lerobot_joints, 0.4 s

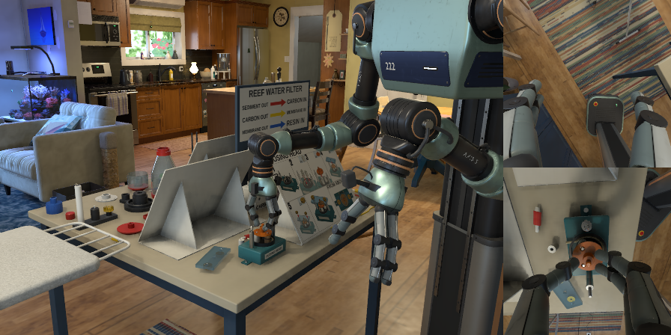R joints -14 20 103 20 -89 -119, 335 -327 899, 0 0 -100, -55 83 0, 22, tips 0 -20 145, 12 19 147, -12 19 147. L joints -17 -1 136 -1 -100 90, 369 243 1062, 34 0 -94, 0 -100 0, 126, tips 0 75 145, 12 -74 147, -12 -74 147. Torso joints 916. Base. Camera 748 845 1386, -30 -92 -25, -95 31 1
{"right_j1.pos": -13.8, "right_j2.pos": 19.9, "right_j3.pos": 102.6, "right_j4.pos": 19.7, "right_j5.pos": -88.5, "right_j6.pos": -119.4, "right_grip.pos": 18, "right_thumb_x.pos": 0.0, "right_thumb_y.pos": -20.1, "right_thumb_z.pos": 145.5, "right_index_x.pos": 11.5, "right_index_y.pos": 19.2, "right_index_z.pos": 146.6, "right_middle_x.pos": -11.5, "right_middle_y.pos": 19.1, "right_middle_z.pos": 146.5, "left_j1.pos": -16.9, "left_j2.pos": -0.7, "left_j3.pos": 136.4, "left_j4.pos": -0.7, "left_j5.pos": -99.7, "left_j6.pos": 89.5, "left_grip.pos": 100, "left_thumb_x.pos": 0.0, "left_thumb_y.pos": 75.1, "left_thumb_z.pos": 145.4, "left_index_x.pos": 11.5, "left_index_y.pos": -74.1, "left_index_z.pos": 146.5, "left_middle_x.pos": -11.5, "left_middle_y.pos": -74.1, "left_middle_z.pos": 146.5, "t1.pos": 915.7, "forward.pos": 0.0, "left.pos": 0.0, "turn_left.pos": 0.0}

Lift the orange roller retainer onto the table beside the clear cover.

{"right_j1.pos": -13.6, "right_j2.pos": 19.3, "right_j3.pos": 101.1, "right_j4.pos": 19.2, "right_j5.pos": -87.2, "right_j6.pos": -120.0, "right_grip.pos": 18, "right_thumb_x.pos": 0.0, "right_thumb_y.pos": -20.4, "right_thumb_z.pos": 145.6, "right_index_x.pos": 11.5, "right_index_y.pos": 19.2, "right_index_z.pos": 147.1, "right_middle_x.pos": -11.5, "right_middle_y.pos": 19.2, "right_middle_z.pos": 147.1, "left_j1.pos": -16.9, "left_j2.pos": -0.7, "left_j3.pos": 136.4, "left_j4.pos": -0.7, "left_j5.pos": -99.7, "left_j6.pos": 89.5, "left_grip.pos": 100, "left_thumb_x.pos": 0.0, "left_thumb_y.pos": 75.2, "left_thumb_z.pos": 145.4, "left_index_x.pos": 11.5, "left_index_y.pos": -74.1, "left_index_z.pos": 146.5, "left_middle_x.pos": -11.5, "left_middle_y.pos": -74.1, "left_middle_z.pos": 146.5, "t1.pos": 915.7, "forward.pos": -0.2, "left.pos": -0.1, "turn_left.pos": 0.0}
